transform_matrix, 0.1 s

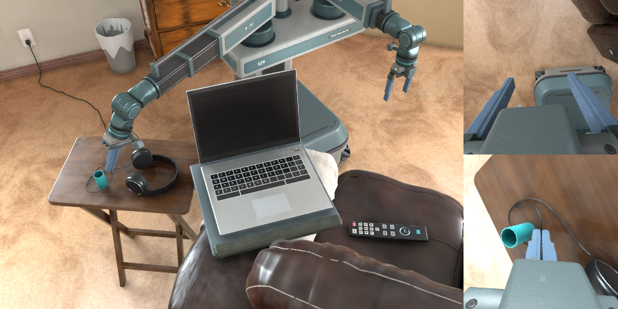R 296 -861 655, -1 -44 -90, -32 85 -41, 1. L 476 172 631, 0 0 -100, 0 -100 0, 80. Camera 1334 -925 1734, -61 29 -74, 48 88 -5
right matrix: -0.948 -0.319 -0.014 0.296 -0.281 0.853 -0.439 -0.861 0.152 -0.412 -0.898 0.655; gripper: 0.001
left matrix: 1.000 0.000 -0.002 0.476 0.000 -1.000 0.001 0.172 -0.002 -0.001 -1.000 0.631; gripper: 0.080

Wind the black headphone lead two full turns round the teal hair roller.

right matrix: -0.923 -0.383 0.025 0.293 -0.353 0.821 -0.448 -0.864 0.151 -0.423 -0.894 0.656; gripper: 0.000
